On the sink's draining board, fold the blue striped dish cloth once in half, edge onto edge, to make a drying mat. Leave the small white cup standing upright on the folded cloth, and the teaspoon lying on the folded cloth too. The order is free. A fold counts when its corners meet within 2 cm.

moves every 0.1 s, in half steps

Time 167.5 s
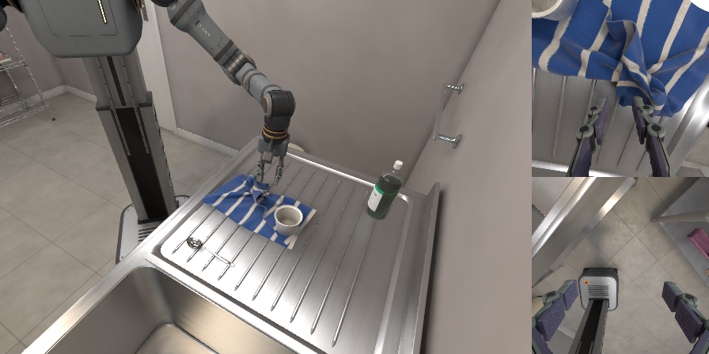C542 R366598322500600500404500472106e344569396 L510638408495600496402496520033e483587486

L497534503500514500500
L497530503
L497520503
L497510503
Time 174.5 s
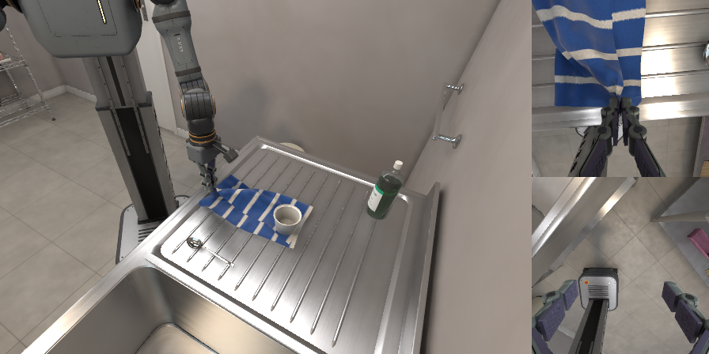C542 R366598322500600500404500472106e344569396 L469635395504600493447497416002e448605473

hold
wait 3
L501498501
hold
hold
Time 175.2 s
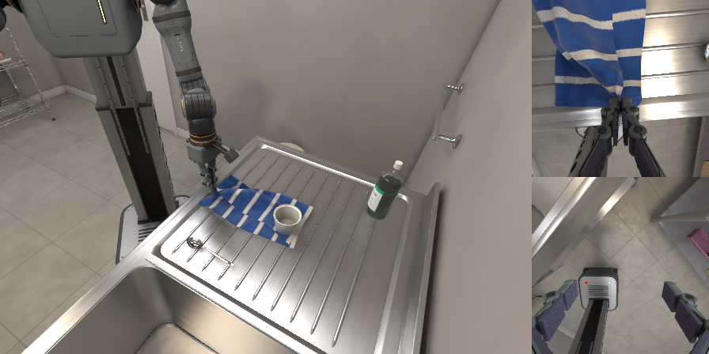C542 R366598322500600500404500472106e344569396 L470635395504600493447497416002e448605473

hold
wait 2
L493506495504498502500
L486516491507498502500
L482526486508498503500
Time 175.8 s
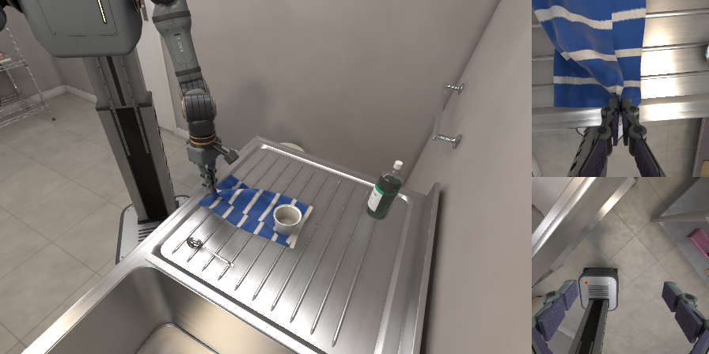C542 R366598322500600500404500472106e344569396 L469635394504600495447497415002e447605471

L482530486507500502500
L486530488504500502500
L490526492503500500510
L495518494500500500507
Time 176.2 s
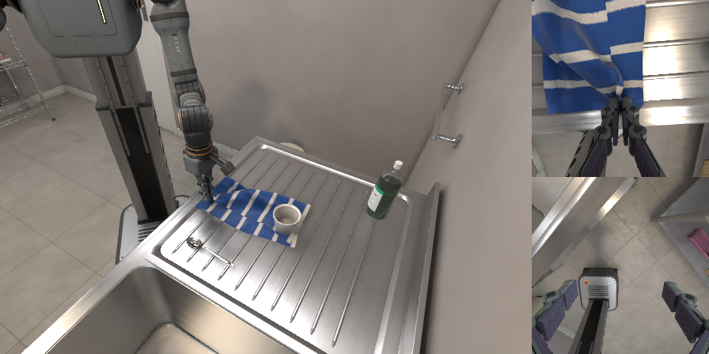C542 R366598322500600500404500472106e344569396 L467640392503600498447500415002e444605468

L496510496500500500515
L495502494
L493500495500500500514
L492498494
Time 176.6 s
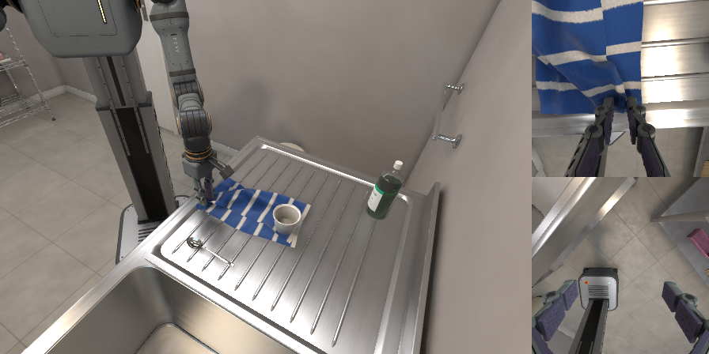C542 R366598322500600500404500472106e344569396 L466642390503600499447500415022e443605468

L493498493
L493498493
L493498490
L488498484
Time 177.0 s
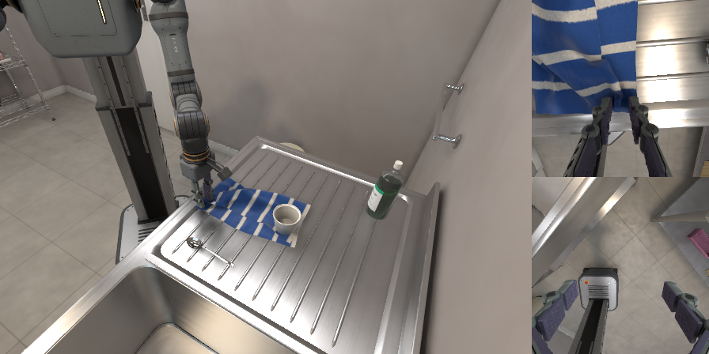C542 R366598322500600500404500472106e344569396 L465642389503600499447500415023e442605466

L483496475
L479492471
L479484468
L484462474
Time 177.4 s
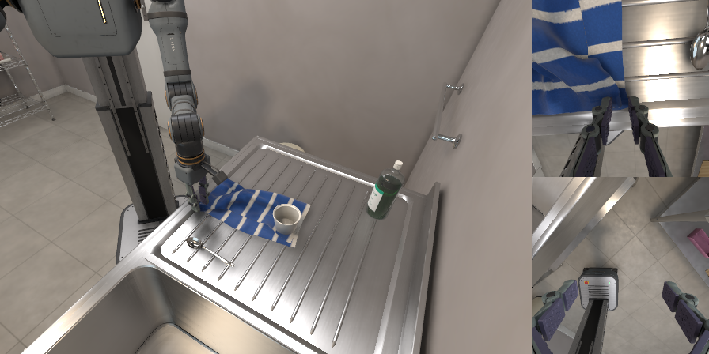C542 R366598322500600500404500472106e344569396 L463641385503600499447500415023e439603462

L494442484499504499504
L510436493500514497500
L525444501500522494506
L538460503502530493500
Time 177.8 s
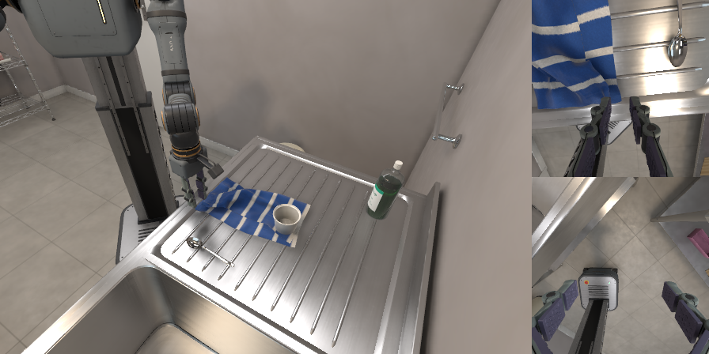C542 R366598322500600500404500472106e344569396 L463633382504600498443501418029e439602458

L542472505502534493503
L545478505502536490500
L546480507502536490500
L546482507502536490500
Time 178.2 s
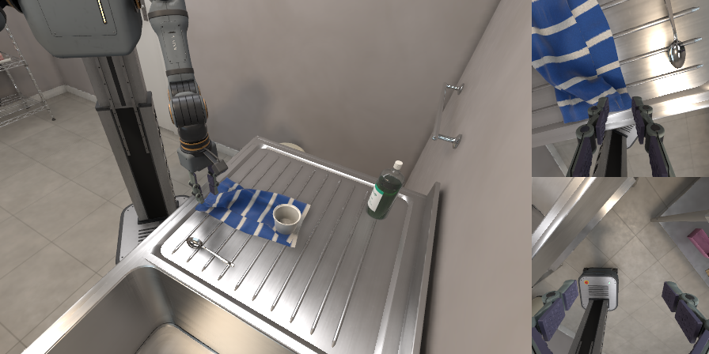C542 R366598322500600500404500472106e344569396 L470629383508600498428504430032e444601457

L546482507502536490505
L546482507502536490500
L548482505500536492500
L545482505502534493500
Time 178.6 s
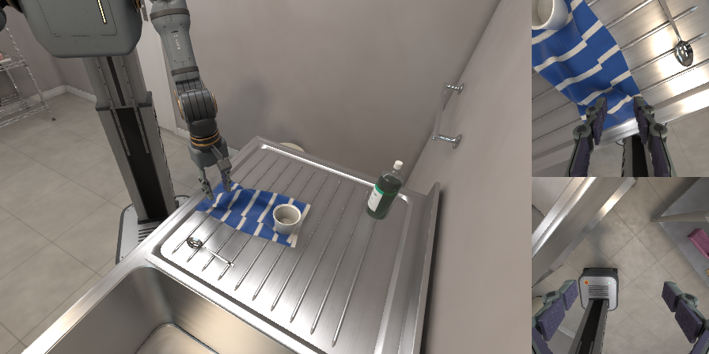C542 R366598322500600500404500472106e344569396 L478626384512599497416509446037e449600458

L545484505502534493503
L539486505502530493500
L531488504502524493500
L520490504500516494500
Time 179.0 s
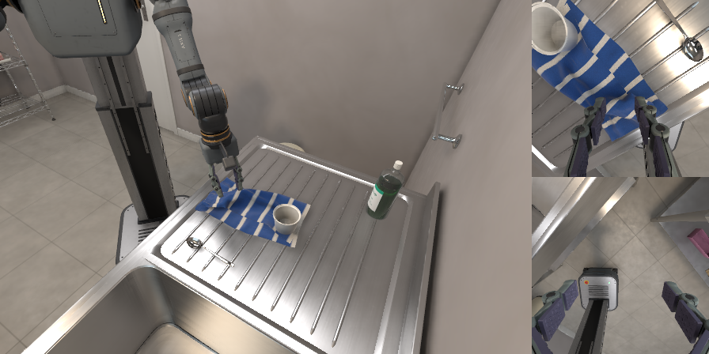C542 R366598322500600500404500472106e344569396 L484624384515599496409512461040e454598459

hold
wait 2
L500498503
hold
hold
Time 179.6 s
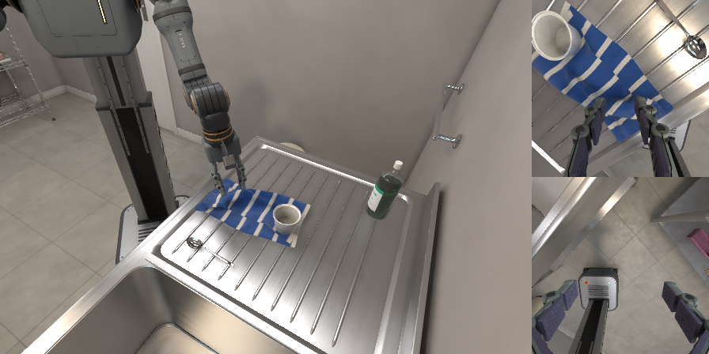C542 R366598322500600500404500472106e344569396 L486624384516599495408514464040e455598459

L503502500500492503500
L507506499500486503497
L511512498498478504500
L516514497497472505500
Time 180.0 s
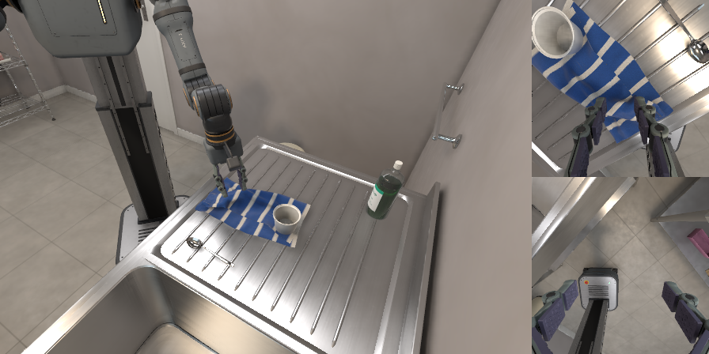C542 R366598322500600500404500472106e344569396 L487625384515599496410512459037e456598459

L516516497498470507500
L517516495498468507500
L516516497498468507500
L517516495497468505497
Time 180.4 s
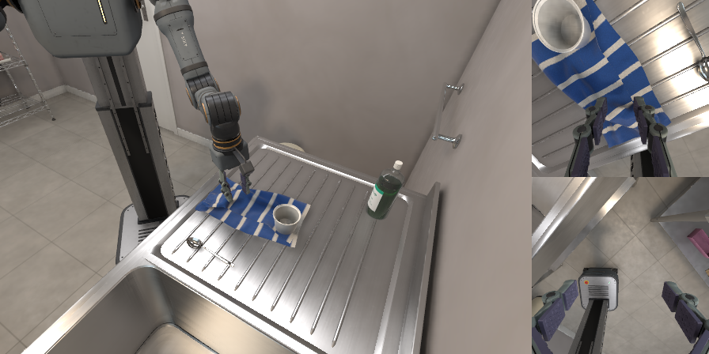C542 R366598322500600500404500472106e344569396 L489627383513599498416509446037e458596458

L516516497497468505500
L516518497498468507500
L516518497498468507500
L517516495498470507497
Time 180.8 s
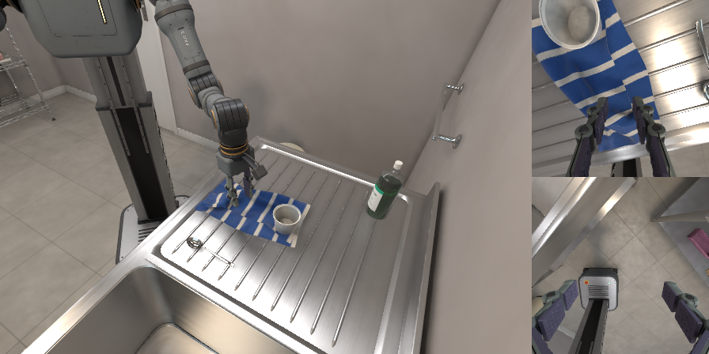C542 R366598322500600500404500472106e344569396 L492631382509600499428505431034e460595457

L516516497497470505500
L514518498497472505500
L511522498497474505500
L511524498498476504500
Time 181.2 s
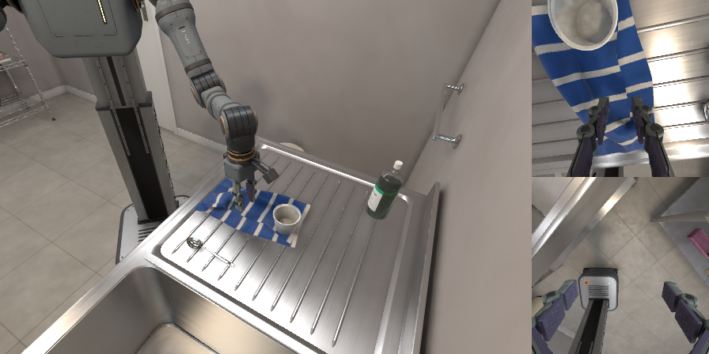C542 R366598322500600500404500472106e344569396 L494634381506600499439503421031e462593457

L507528499498478504500
L504532499498482504500
L501536501500486503500
L500536503499490501500
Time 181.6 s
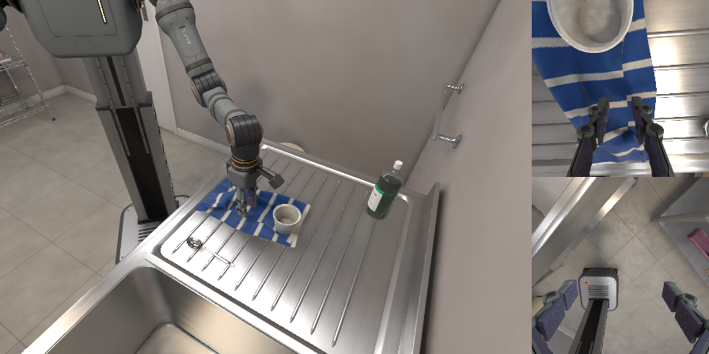C542 R366598322500600500404500472106e344569396 L496639380503600499449501414031e463593456

L497524503499492501500
L497512503
hold
hold
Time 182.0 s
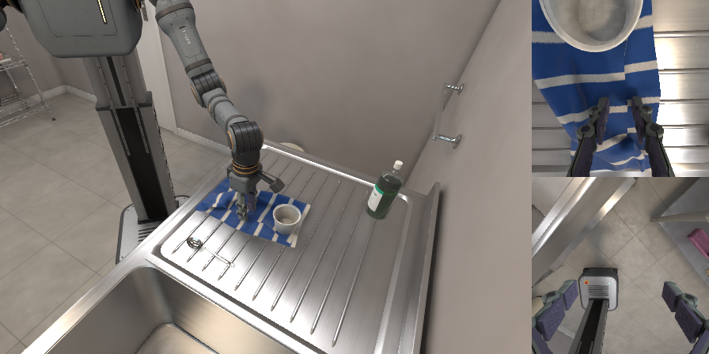C542 R366598322500600500404500472106e344569396 L496643381503600498452500412031e462593457

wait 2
L499500501
L499504501497502500500
hold
L499504501
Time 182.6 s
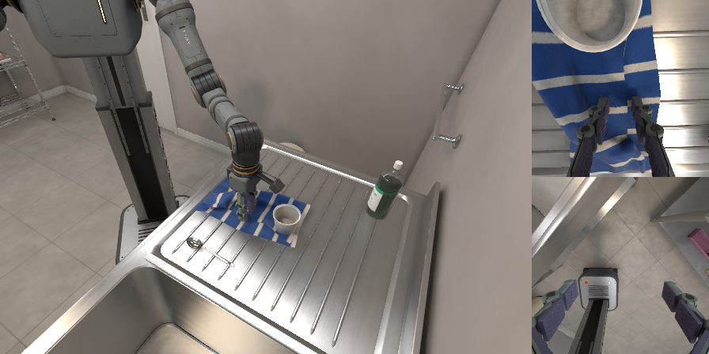C542 R366598322500600500404500472106e344569396 L496643380503600497451499413031e462594457

L497504503500500500497
hold
L499504501500500500496
hold
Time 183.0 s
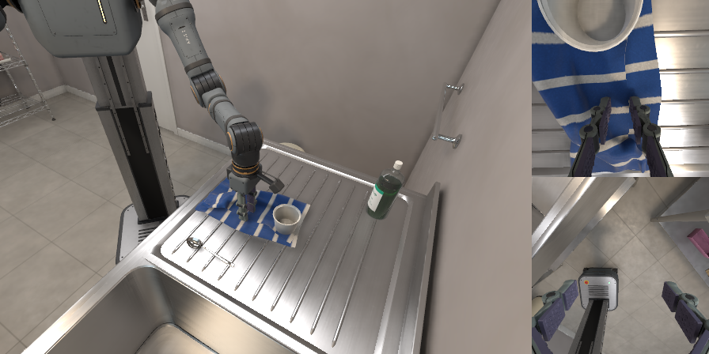C542 R366598322500600500404500472106e344569396 L496643380503600498451499413026e462594457

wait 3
L499502501497500503500
L498500504493500504500
L500500506491500505490
L501502507
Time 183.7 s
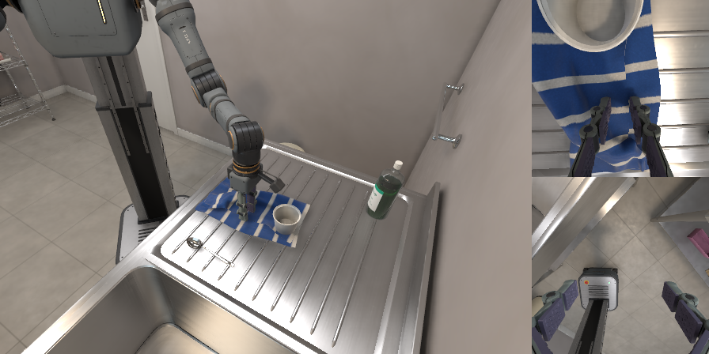C542 R366598322500600500404500472106e344569396 L496643381502600495451497413026e463594458

L501502510494500503487
L502502511
L504502510496500501500
hold
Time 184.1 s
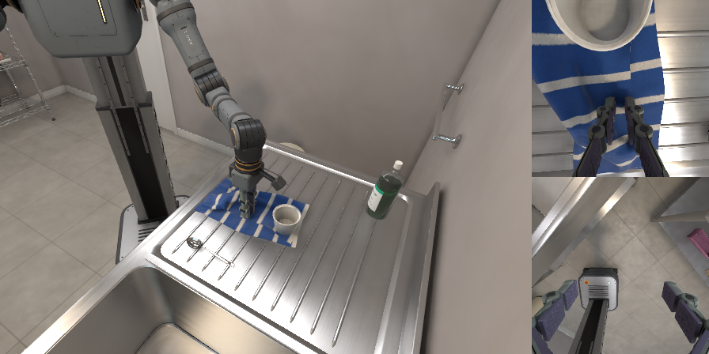C542 R366598322500600500404500472106e344569396 L496643382501600493451494413013e464594461

hold
L498500504
hold
hold
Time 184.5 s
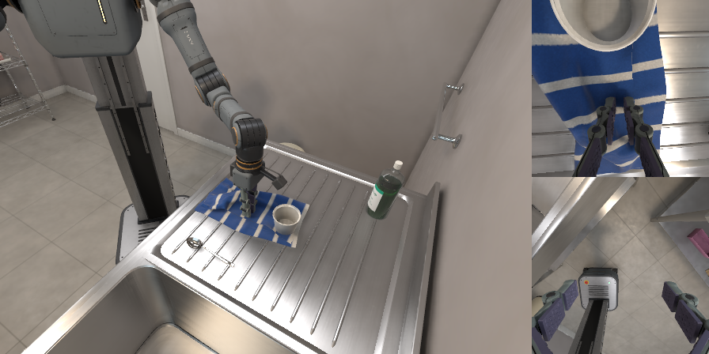C542 R366598322500600500404500472106e344569396 L497643382500600492451493413013e465595461

hold
L498480504
L497462505500496500507
L495454510500490500500
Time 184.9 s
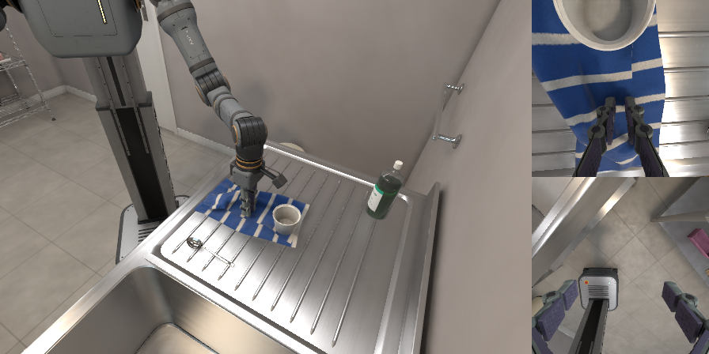C542 R366598322500600500404500472106e344569396 L497641382500600492451493413013e465594462

L489458515503482500514
L486472520503478500500
L486484523504474499506
L485492525504472499500
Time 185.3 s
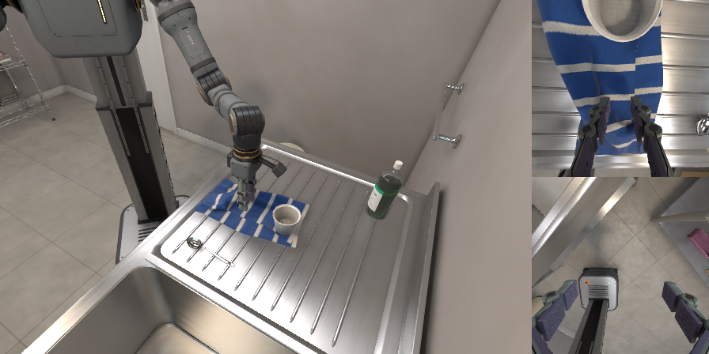C542 R366598322500600500404500472106e344569396 L495636384501600493461494408032e466595463

L485496525504472499508
L485498525503472500500
L485498525503472500509
L485498525503472497500
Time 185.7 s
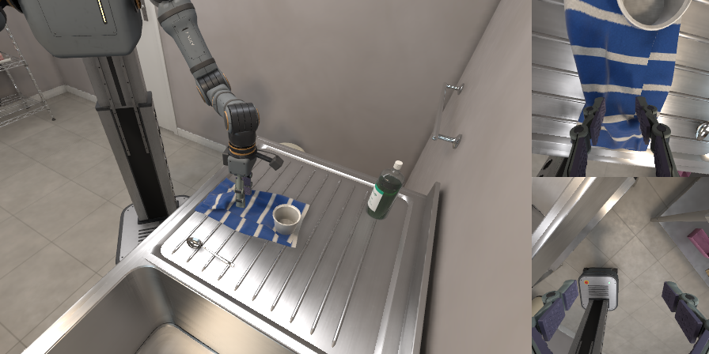C542 R366598322500600500404500472106e344569396 L493636388503600495474496404042e465596466

L485498525503472497508
L483498526504472499500
L485498525504472499507
L485500522503474500500
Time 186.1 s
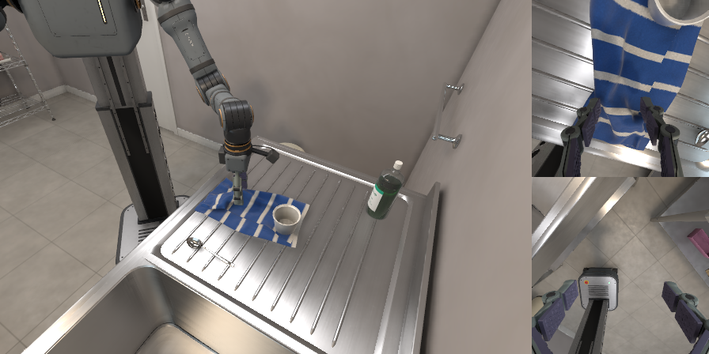C542 R366598322500600500404500472106e344569396 L491636392504600498491498400058e464598469

L486502521503476500500
L488510519501480499500
L491516514501486499500
hold
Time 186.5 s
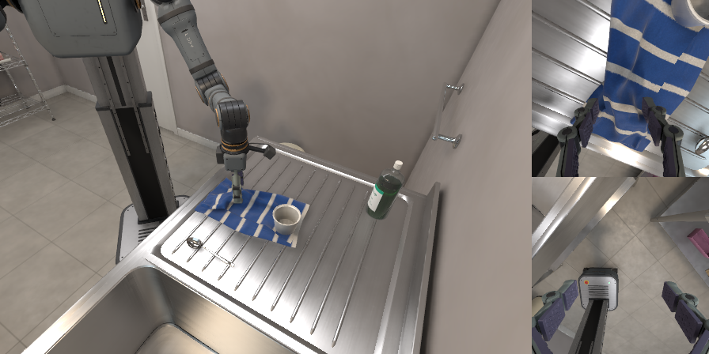C542 R366598322500600500404500472106e344569396 L489637394505600500502499400059e462599471

L497508505
hold
hold
L499498501
hold
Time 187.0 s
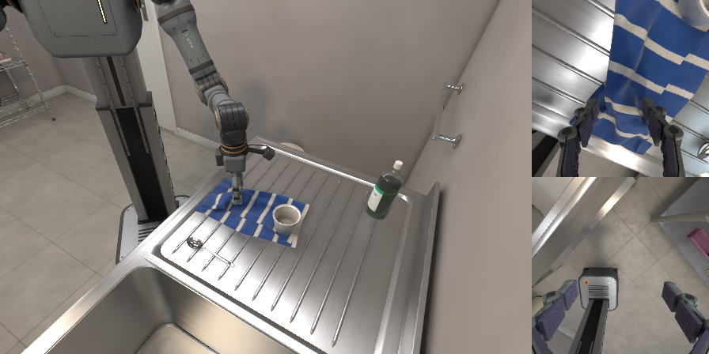C542 R366598322500600500404500472106e344569396 L489639395505600500504500400059e462600471

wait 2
L499508501
L497520500
L497528500
L497528500
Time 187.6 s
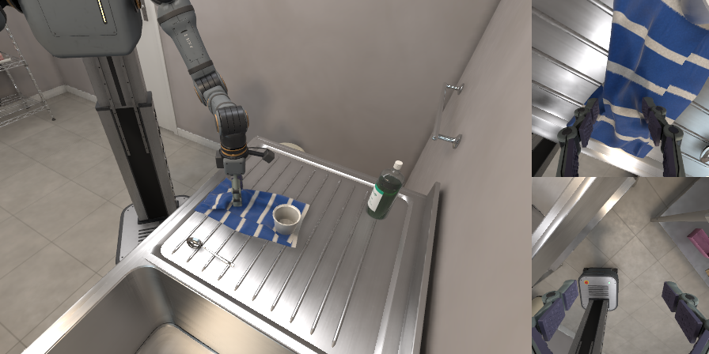C542 R366598322500600500404500472106e344569396 L489641394505600500504500400059e461600471

L497520500
hold
hold
hold
hold
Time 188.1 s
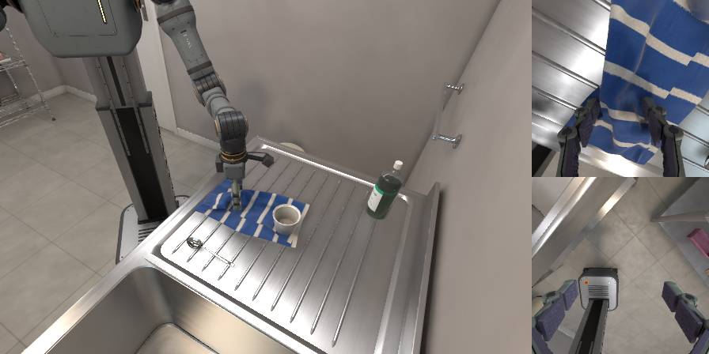C542 R366598322500600500404500472106e344569396 L488644394505600500503500400060e460600471

L498500504
L498502504
L500504503
L499504501500500500506
L500504500
L499506499500500500510
L499506496
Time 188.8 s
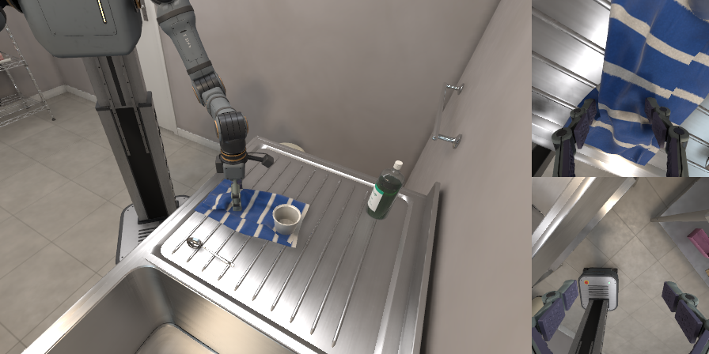C542 R366598322500600500404500472106e344569396 L488645394505600500504500400070e460600471

L500504494500500500504
L500504494
L500504494500500500505
L499504493
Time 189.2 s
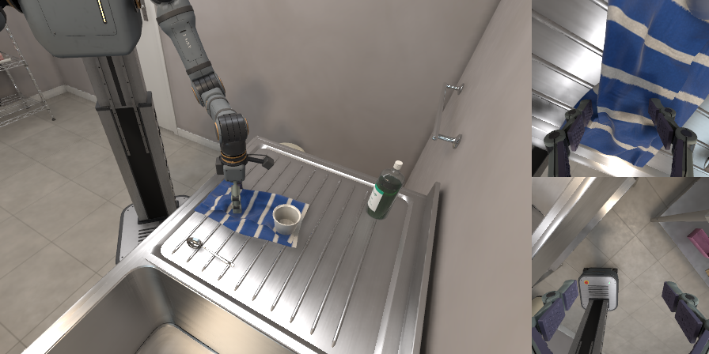C542 R366598322500600500404500472106e344569396 L488645393505600500504500400076e460600470

L499504493499500499504
L497504494
L499504496
hold
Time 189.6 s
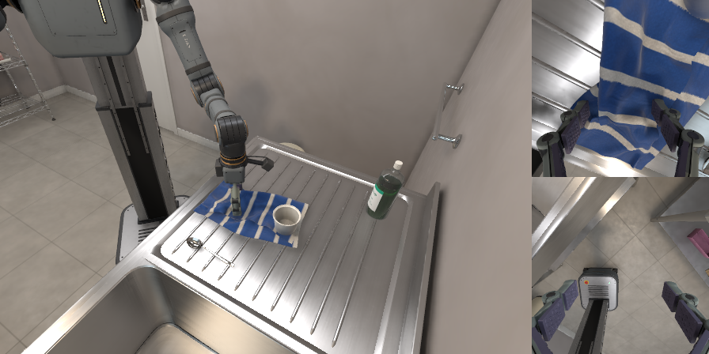C542 R366598322500600500404500472106e344569396 L488645392505600500504500400083e459600469

L500504497
hold
L500504500
hold
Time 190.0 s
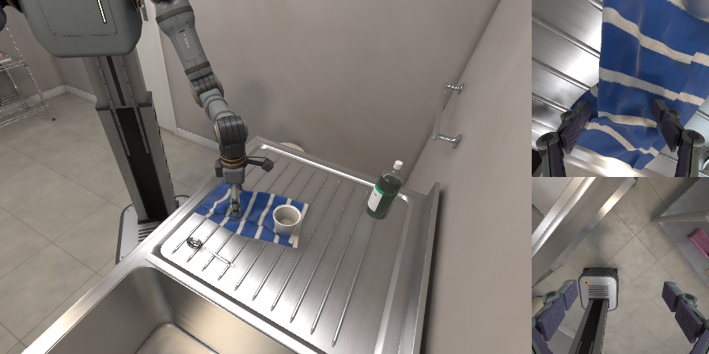C542 R366598322500600500404500472106e344569396 L488646392505600500504500400084e459600468

hold
L500504500499500501504
L500506497
L500508497499500501508
L500506494
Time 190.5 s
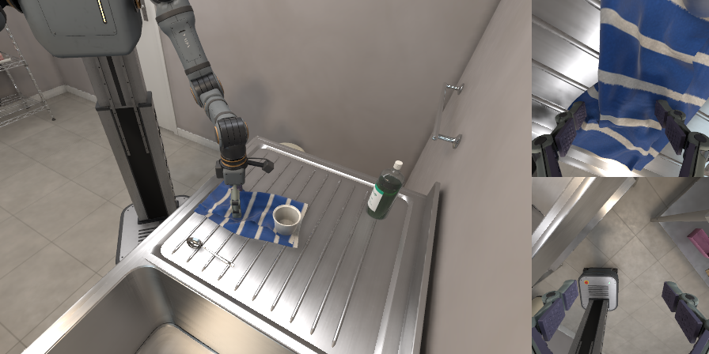C542 R366598322500600500404500472106e344569396 L489646391505600500503500400092e459600468

L499502496499500499504
L499504496
L499504496499500499504
L499504496
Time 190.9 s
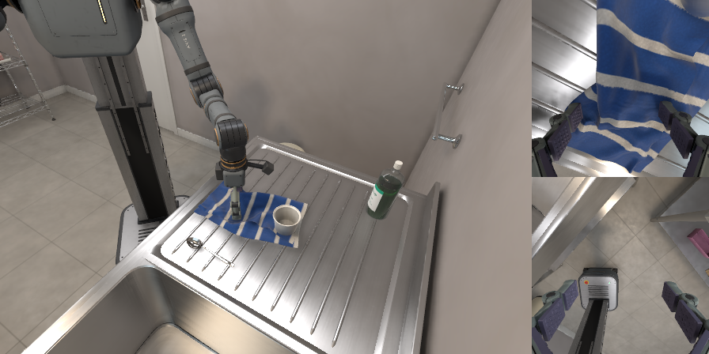C542 R366598322500600500404500472106e344569396 L489647390505600500503500400100e459600467

L500504494500500500504
L500504494
hold
L499504499
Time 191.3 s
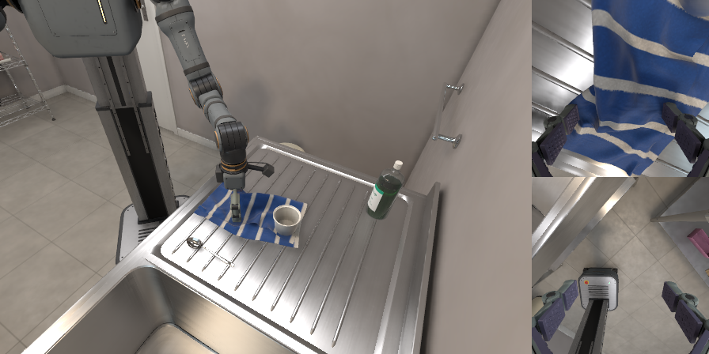C542 R366598322500600500404500472106e344569396 L489648389505600500503500400105e458599466

hold
L499504501
L499504501500500500497
L499504501500500500508
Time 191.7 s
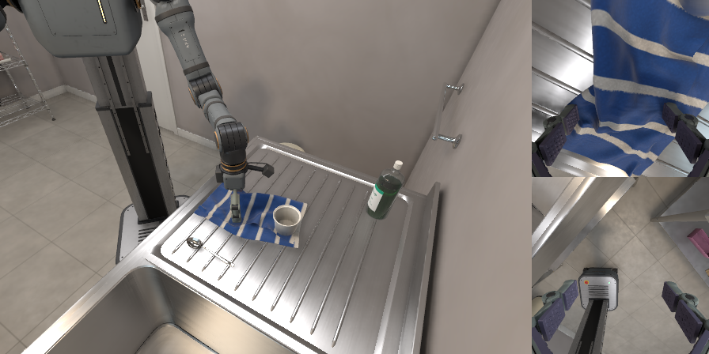C542 R366598322500600500404500472106e344569396 L489648389505600500503500400105e458599465

hold
hold
L500506503500500500490
L499504501500500500509
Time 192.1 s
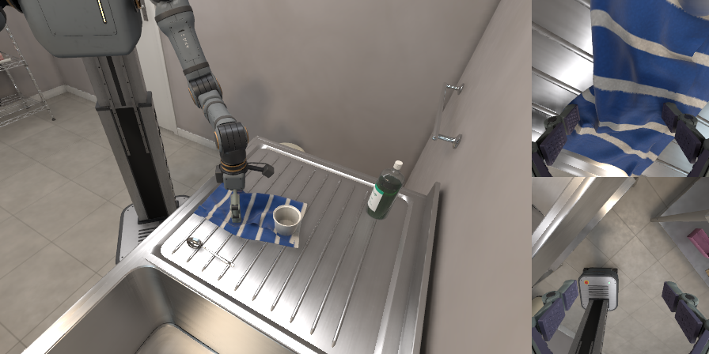C542 R366598322500600500404500472106e344569396 L489648389505600500503500400105e458599465

hold
hold
hold
hold
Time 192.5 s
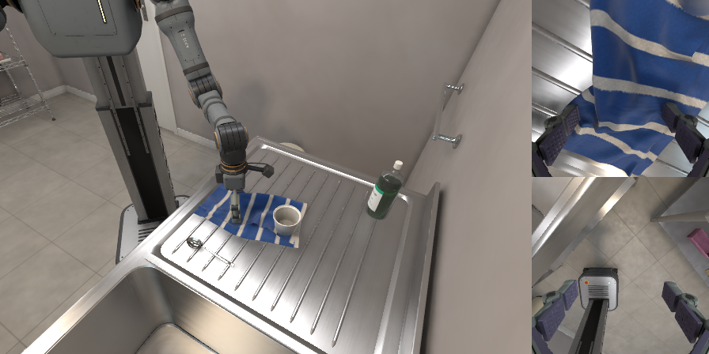C542 R366598322500600500404500472106e344569396 L489648389505600500503500400105e458599465

L500478503
L500460503499500499505
L503438506499504499500
L505432506499510499490
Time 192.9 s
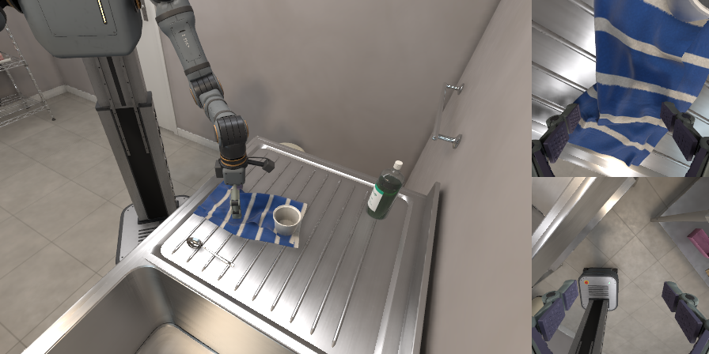C542 R366598322500600500404500472106e344569396 L489642389506600500503499400098e459599465

L510438508500518500495
L511454506501522499500
hold
hold
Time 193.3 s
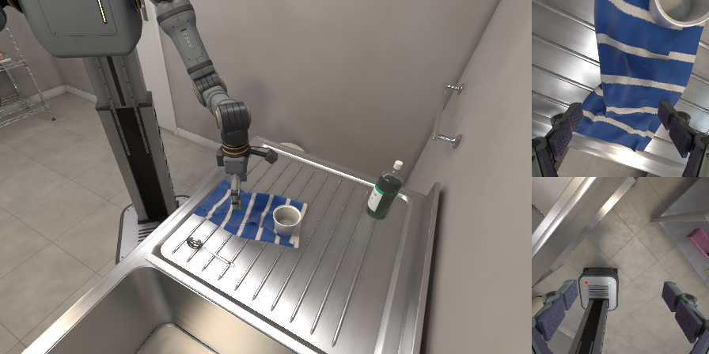C542 R366598322500600500404500472106e344569396 L491636390506600499493500400097e462598465

hold
hold
L507490496497504494500
L518482490495510486500
